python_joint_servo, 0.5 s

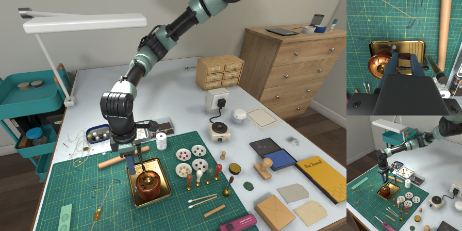R joints 34 52 -98 94 51 -86 68, 422 152 83, 1 0 -100, -6 -100 0, 26. Torso joints 675. Camera 400 504 554, -25 -74 -62, -95 31 0
arm.servo_j([0.597, 0.905, -1.717, 1.642, 0.890, -1.494, 1.185])
arm.gripper.move(0.026)
torso.move(0.675)

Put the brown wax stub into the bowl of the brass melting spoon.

arm.servo_j([0.513, 0.821, -1.644, 1.694, 0.815, -1.602, 1.564])
arm.gripper.move(0.016)
